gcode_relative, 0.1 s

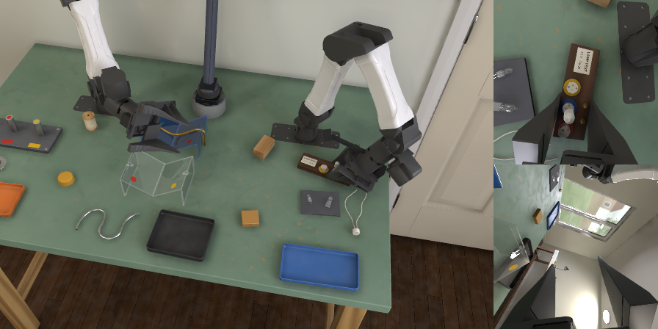R 289 0 164, 49 87 -3, -44 27 86, 75. L 188 384 18, -13 -40 -90, -97 24 4, 49. Camera 1070 277 1012, -65 -9 -76, -17 98 3

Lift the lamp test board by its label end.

T1 G91 G1 X-5.9 Y3.5 Z-1.3 A0.1 B-0.5 C0.9 S75.0
T2 G91 G1 X3.3 Y3.9 Z5.5 A1.1 B-0.9 C0.0 S39.5
